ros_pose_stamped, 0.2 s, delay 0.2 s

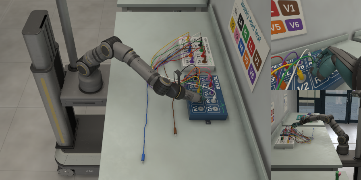R 619 -274 926, 57 56 -61, 72 -70 2, 0, tips 16 31 89, 16 46 90, 5 38 53. Base. Camera 332 -1189 1917, -1 69 -72, 100 1 -1
pose: {position: {x: 0.6191, y: -0.2739, z: 0.9258}, orientation: {x: -0.823, y: -0.354, z: -0.413, w: 0.163}}
gripper: {position: 0.0000}
thumb: {thumb_x: 0.0160, thumb_y: 0.0307, thumb_z: 0.0890}
index: {index_x: 0.0159, index_y: 0.0455, index_z: 0.0899}
middle: {middle_x: 0.0053, middle_y: 0.0376, middle_z: 0.0532}
base: {forward: 0.0000, left: 0.0000, turn_left: 0.000}

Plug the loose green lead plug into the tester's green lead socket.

pose: {position: {x: 0.6217, y: -0.2716, z: 0.9119}, orientation: {x: -0.825, y: -0.353, z: -0.409, w: 0.167}}
thumb: {thumb_x: 0.0148, thumb_y: 0.0337, thumb_z: 0.0890}
index: {index_x: 0.0159, index_y: 0.0426, index_z: 0.0900}
middle: {middle_x: 0.0053, middle_y: 0.0366, middle_z: 0.0568}
base: {forward: 0.0000, left: 0.0001, turn_left: 0.000}
